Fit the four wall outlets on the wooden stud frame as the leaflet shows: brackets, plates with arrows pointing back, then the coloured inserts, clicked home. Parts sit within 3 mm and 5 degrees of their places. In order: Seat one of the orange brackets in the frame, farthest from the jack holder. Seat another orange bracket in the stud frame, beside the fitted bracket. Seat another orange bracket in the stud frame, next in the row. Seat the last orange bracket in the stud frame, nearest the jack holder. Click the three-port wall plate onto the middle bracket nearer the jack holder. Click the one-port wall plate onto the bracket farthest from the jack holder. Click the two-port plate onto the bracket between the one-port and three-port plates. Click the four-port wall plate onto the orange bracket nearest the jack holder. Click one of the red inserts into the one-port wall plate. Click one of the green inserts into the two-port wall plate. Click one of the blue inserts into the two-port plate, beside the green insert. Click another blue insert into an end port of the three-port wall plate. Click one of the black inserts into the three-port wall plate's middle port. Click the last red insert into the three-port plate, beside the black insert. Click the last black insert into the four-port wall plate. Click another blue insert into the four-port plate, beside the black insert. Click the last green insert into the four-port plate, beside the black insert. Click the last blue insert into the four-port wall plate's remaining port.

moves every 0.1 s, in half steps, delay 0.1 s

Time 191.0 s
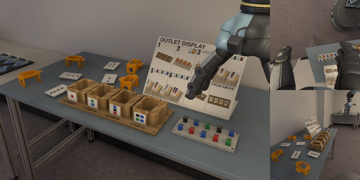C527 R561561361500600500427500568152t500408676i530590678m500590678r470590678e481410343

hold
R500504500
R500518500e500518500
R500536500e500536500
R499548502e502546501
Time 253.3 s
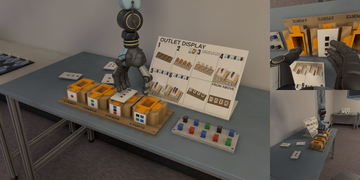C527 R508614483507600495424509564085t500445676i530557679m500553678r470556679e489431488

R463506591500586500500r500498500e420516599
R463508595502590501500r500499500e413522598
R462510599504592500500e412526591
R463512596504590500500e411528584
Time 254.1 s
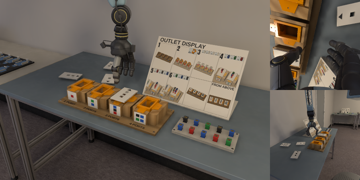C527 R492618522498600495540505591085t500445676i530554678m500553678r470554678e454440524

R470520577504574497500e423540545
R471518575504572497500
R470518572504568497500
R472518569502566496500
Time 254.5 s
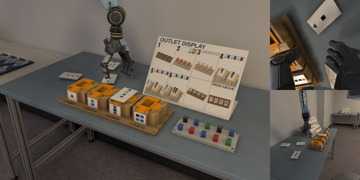C527 R485622539497600498583503555085t500445676i530554678m500553678r470554678e436449534

R473518567502564496500e429542528
R473518567502564496500e425548526
R474516563502562496500e420554524
R480512550501548498500e442538515
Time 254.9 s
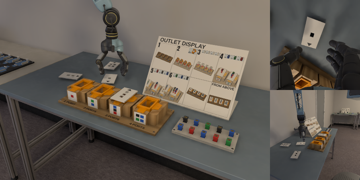C527 R479625554499600499600501509085t500445676i530554678m500553678r470554678e420458541

R486508533501530498500
R495504515501516498500
hold
hold
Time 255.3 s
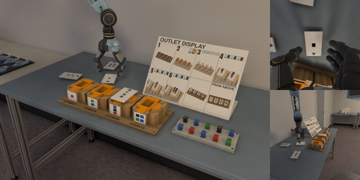C527 R476628562500600499598500482085t500445676i530554678m500553678r470554678e411465543

hold
hold
R498512499500496500500
R496526500500492500500
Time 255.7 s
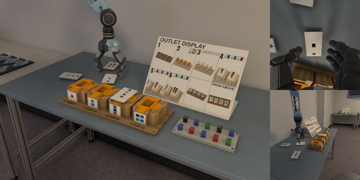C527 R476628562500600500598500482085t500445676i530554678m500553678r470554678e411464543

R493538501500492500500
R495542502500494500500
R496536500500496500500
R498522499
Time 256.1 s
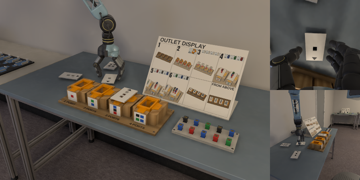C527 R475636562500600499599500488085t500445676i530554678m500553678r470554678e413470543

R500510500
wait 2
Rt500502500i500498500m500498500r500498500
Rt500505500i500495500m500495500r500495500
hold
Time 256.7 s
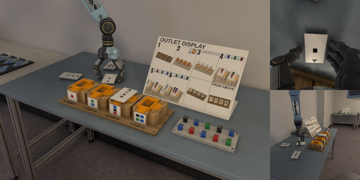C527 R475638562500600500599500488085t500445676i530554678m500553678r470553678e414473543

Rt500505500i500495500m500495500r500495500
Rt500505500i500495500m500495500r500495500
Rt500505500i500495500m500495500r500495500
Rt500505500i500495500m500495500r500495500
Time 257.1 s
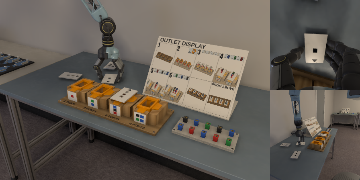C527 R475638562500600500599500488073t500450676i530548678m500547678r470548678e414473543

Rt500505500i500495500m500495500r500495500
Rt500500499i500495500m500499500r500495500
Rt500501500i500499500r500499500
Rt500507499i500498499m500497499r500498499
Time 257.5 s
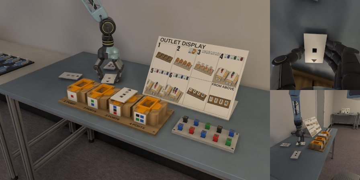C527 R475638562500600500599500488068t500452676i530543678m500543678r470543678e414472543

Rt500513498i500496499m500494499r500496499
Rt500516498i500494499m500493499r500494499
R501494498r500493499
R499488497502496501500i500492499m500492499r500492499e495490502
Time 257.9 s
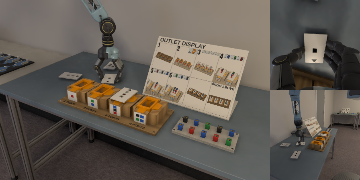C527 R475638562500600500599500488065t500455676i530543678m500543678r470543678e414473543

R495478491502484501500e496476500
R489470481500470500500e508454497
R484464468498452499500e551424487
R478460458500438500500e581406474
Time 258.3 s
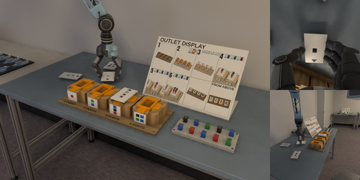C527 R473633559500600500600500505065t500455676i530543678m500543678r470543678e414467542

R477458456499430502500e576410470
R473462454499426502500e558424470
R471462455497420501500e555432469
R469462450497416501500e560434462
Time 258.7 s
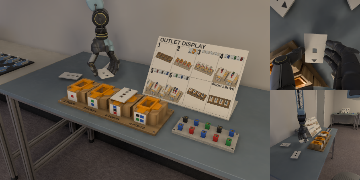C527 R468624550501600501583499555065t500455676i530543678m500543678r470543678e430448536

R470464446499414502500e562440459
R469474443498414504500e558458461
R468482447496414503500e552470465
R468490447497412501500e545480471
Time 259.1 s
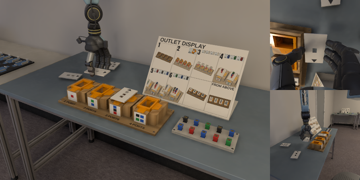C527 R461617538500600500533500594065t500455676i530543678m500543678r470543678e444435527

R469494445499410502500
R469496445499414502500
R470496448499414502500
R469496450500414500500e508496493
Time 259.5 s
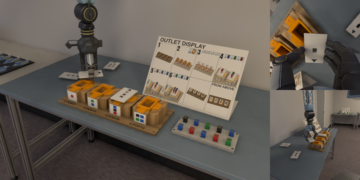C527 R454616527500600500468500595065t500455676i530543678m500543678r470543678e453432522

R470496450500420500500e504498495
R473498454498428499500e497500501
R481498465498444499500e491500505
R487498476500464500500e488500507
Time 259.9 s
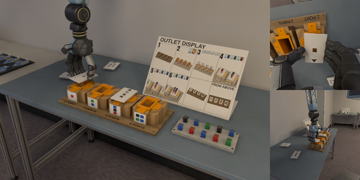C527 R448616517501600500421501561065t500455676i530543678m500543678r470543678e454431521

R493498488499480502500e494500504
Re500502500
hold
R500500500
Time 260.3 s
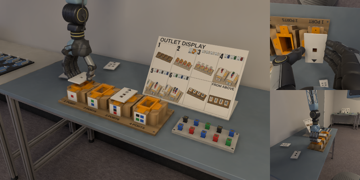C527 R447615514500600499414500550065t500455676i530543678m500543678r470543678e453431521

hold
R500500500501500498500
hold
hold
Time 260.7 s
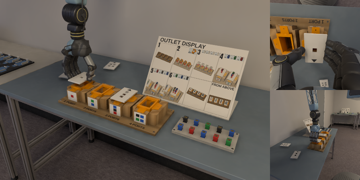C527 R447615514501600500414501550065t500455676i530543678m500543678r470543678e453431521

hold
R499506497
R497514496
R496520498501498498500
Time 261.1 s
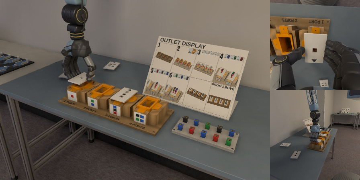C527 R447616514501600500414501550065t500455676i530543678m500543678r470543678e452431522

R500520500
R500516500500500500500
R501512498
R501508498
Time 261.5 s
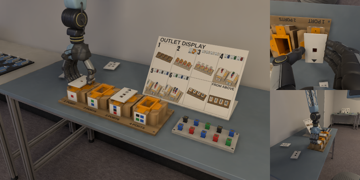C527 R447620514501600500413501550065t500455676i530543678m500543678r470543678e452436523

R500504500
R498502499
hold
hold
Rt500511498i500495499m500494499r500494499
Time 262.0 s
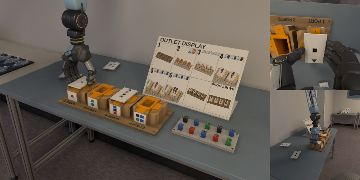C527 R447621514502600500413501550067t500454676i530543678m500543678r470544678e453437523

Rt500504500i500498500m500498500r500498500
Rt500499500i500501500m500501500r500501500
hold
Rt500499500i500501500m500501500r500501500
Ri500501500m500501500r500501500
R500500500t500497500i500503500m500503500r500503500
Rt500493500i500507500m500506500r500506500
Rm500506500r500506500
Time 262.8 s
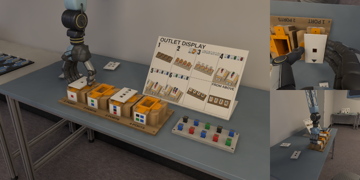C527 R446621514501600500413501550069t500452676i530545678m500545678r470545678e453437523

hold
Rt500498500
hold
Rm500501500r500501500
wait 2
R500482500
